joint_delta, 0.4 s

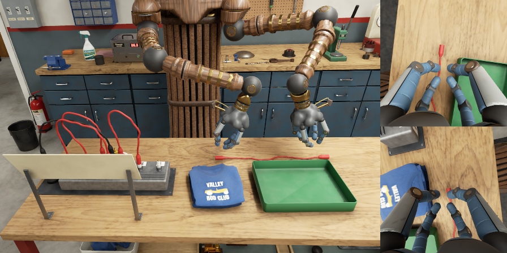R joints -8 88 -103 73 85 -99 -43, 655 145 107, 4 -38 -92, -56 76 -34, 31, tips 0 -26 179, 26 0 179, 1 25 179, -25 0 179. L joints 65 103 -115 107 76 -74 -80, 651 542 109, 5 37 -93, 57 75 33, 31, tips 0 26 179, 25 0 179, 1 -25 178, -24 0 178. Torso joints 358. Base. Camera 1666 50 787, -86 -4 -51, -3 100 -3

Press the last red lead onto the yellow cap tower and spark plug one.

R405470479362501458374501t500500500i500500500m500501499r500500500 L460489441477453471453499i500500500m500500500r500500500 B500500500
